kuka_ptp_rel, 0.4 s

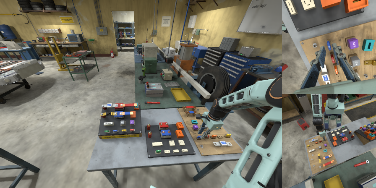R joints 22 35 14 105 -12 41 -117, 506 -95 68, 0 0 -100, 90 43 0, 25. Torso joints 399. Base. Camera 1 168 691, 75 30 -59, 37 -93 0

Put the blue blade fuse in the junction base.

PTP_REL {A1 -0.53, A2 2.62, A3 -0.68, A4 0.28, A5 -0.93, A6 -2.88, A7 0.74}
